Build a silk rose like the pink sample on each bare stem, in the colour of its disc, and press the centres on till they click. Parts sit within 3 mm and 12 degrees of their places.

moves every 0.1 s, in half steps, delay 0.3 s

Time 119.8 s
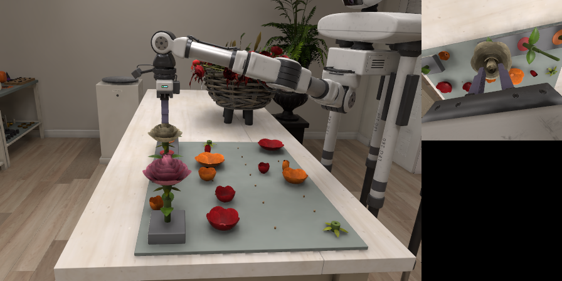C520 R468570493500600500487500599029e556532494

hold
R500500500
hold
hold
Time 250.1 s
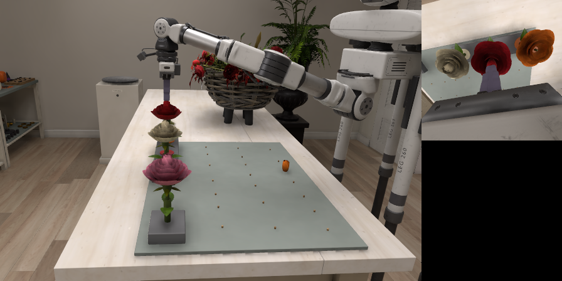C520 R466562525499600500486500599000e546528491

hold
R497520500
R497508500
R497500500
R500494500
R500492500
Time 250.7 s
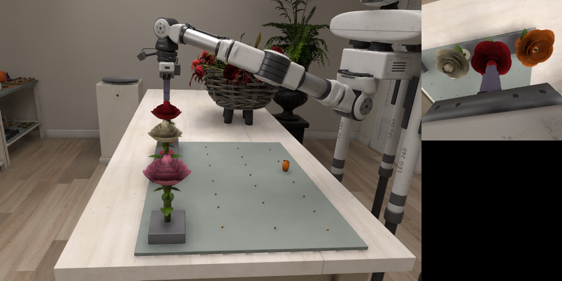C520 R465562525500600500486500599000e546528492

R500494500500500500531
hold
hold
hold
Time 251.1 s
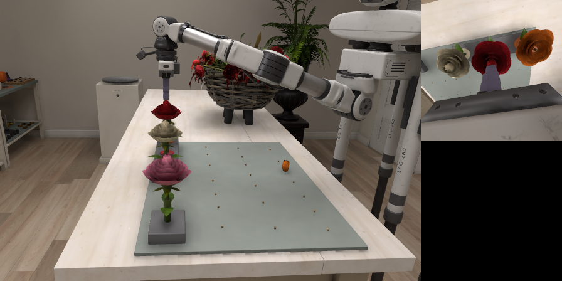C520 R465561525500600500486500599000e546528493

hold
hold
hold
hold
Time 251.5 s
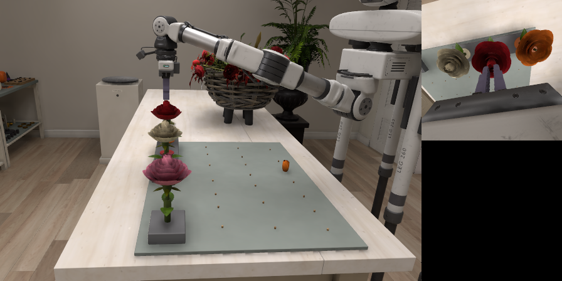C520 R465561525500600500486500599030e546528493

R500502500
R500514500
R500524500
R500520500
R500508500
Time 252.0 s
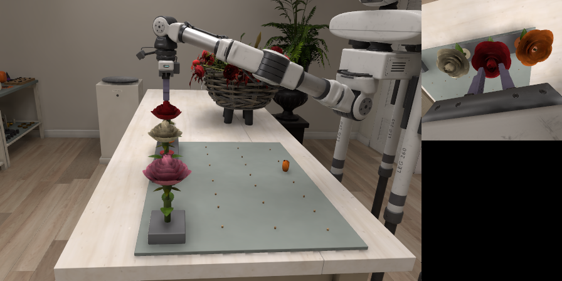C520 R465562525500600500486500599031e546528492

R500502500
R500500500500500500497
hold
hold
R500500500500500500496
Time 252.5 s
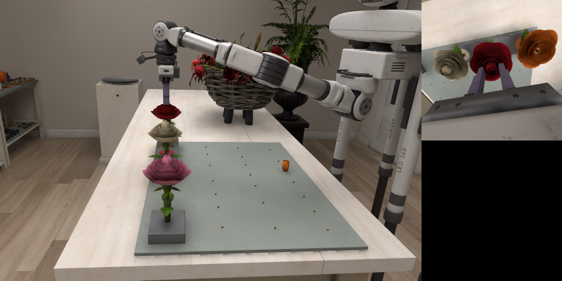C520 R465565525500600500487500599031e546530491

hold
R501500498500500500497
Re503492500
R500500500500500500497
hold
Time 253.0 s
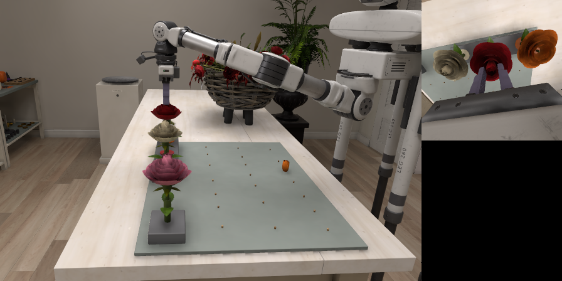C520 R465565525500600500487500599024e546530491

hold
hold
hold
hold
hold
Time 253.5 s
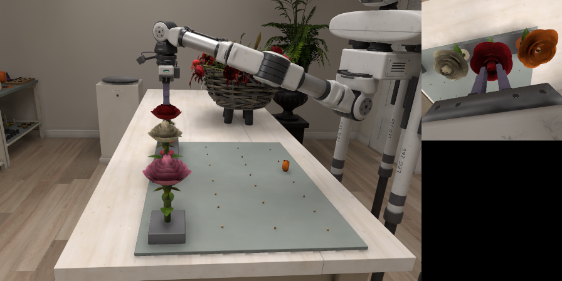C520 R466565525501600500486500599021e546529491

hold
hold
R499498502
R499494502
hold
hold
hold
R500496500500500500509
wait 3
